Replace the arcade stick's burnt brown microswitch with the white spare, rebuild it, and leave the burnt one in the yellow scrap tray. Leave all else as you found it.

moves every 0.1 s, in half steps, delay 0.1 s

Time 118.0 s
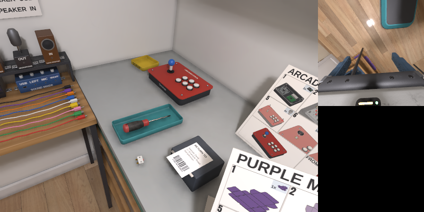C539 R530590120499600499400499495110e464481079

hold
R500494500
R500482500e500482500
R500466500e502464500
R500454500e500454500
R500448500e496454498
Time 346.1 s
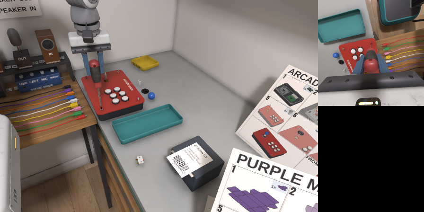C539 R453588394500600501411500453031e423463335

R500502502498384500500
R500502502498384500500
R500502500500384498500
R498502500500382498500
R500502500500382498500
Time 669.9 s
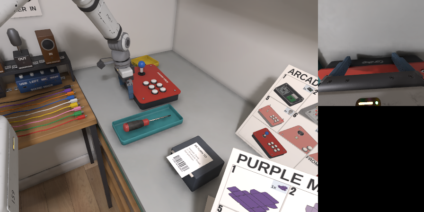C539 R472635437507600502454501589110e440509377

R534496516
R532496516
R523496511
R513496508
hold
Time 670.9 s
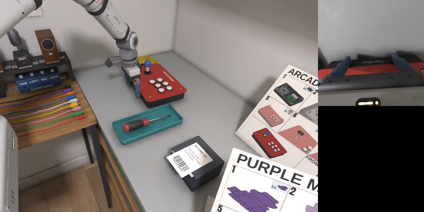C539 R479635441506600502454501589110e443513378

R539498515
R542498517
R538496517
R538498517502502498500
R535498514
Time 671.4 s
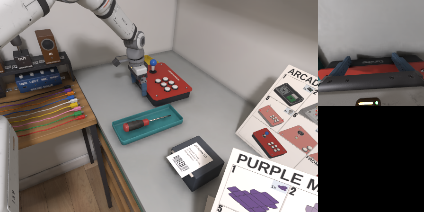C539 R486635443506600502454501589110e447517378

R533498514
R533498514
R533498514502502498500
R533498512
R533496512
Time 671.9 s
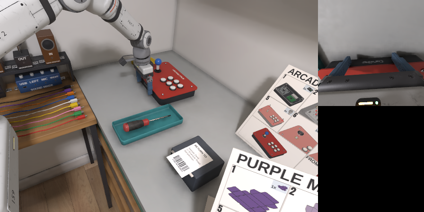C539 R491635446507600503453501588110e449522379

R535496510502502500500
R535498510
R535498508504500498500
R535496508
R537496508502500498500
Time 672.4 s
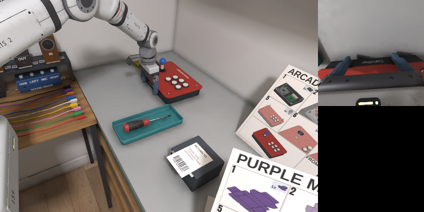C539 R498635448506600503451501587110e452527379

R536496506502500498500
R534496504502500498500
R536496504502500498500
R536496506
R534496506502502500500
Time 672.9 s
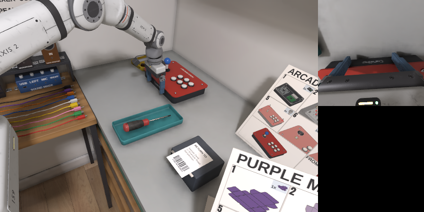C539 R505635448507600503448501586110e456532378

R526496503502502498500
hold
hold
R500496496
R491494491
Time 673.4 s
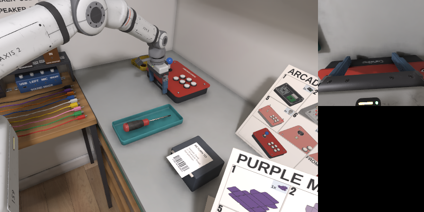C539 R507635449507600504448500585110e457535378

R485492488
R487482492500502502500
R489454493497500506500
R485420490495500507500
R470400482495500507500
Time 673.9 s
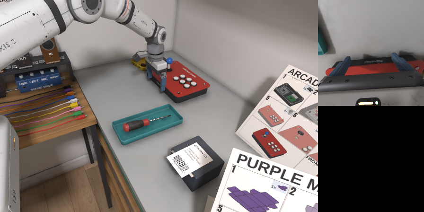C539 R505628447505600503449500586109e456527377

R453398472495500507500
R432414460
R419434452498500504500
R423452455
R440468465
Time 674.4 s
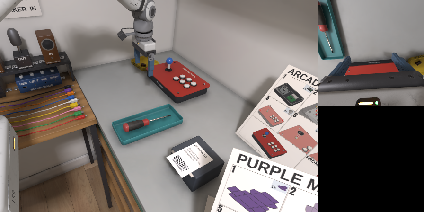C539 R489605437500600500449500586109e447502369

R466484480
hold
R498502500
hold
hold
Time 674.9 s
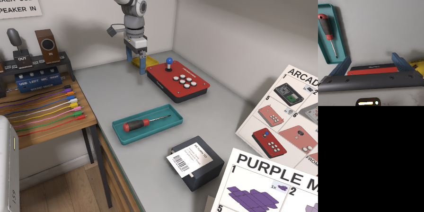C539 R483602434500600500449500586109e442494365

hold
hold
hold
R500498498
hold
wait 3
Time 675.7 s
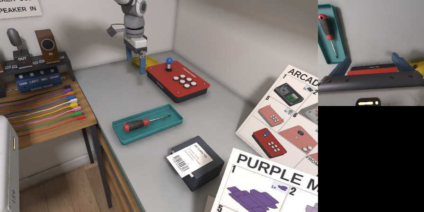C539 R483602434500600500449500586109e442494365

hold
hold
hold
hold
hold
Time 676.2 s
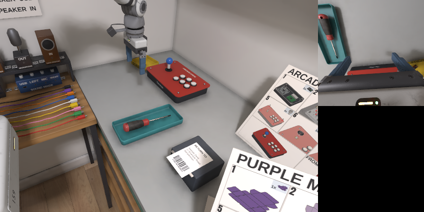C539 R483602434500600500449500586109e442494365

done
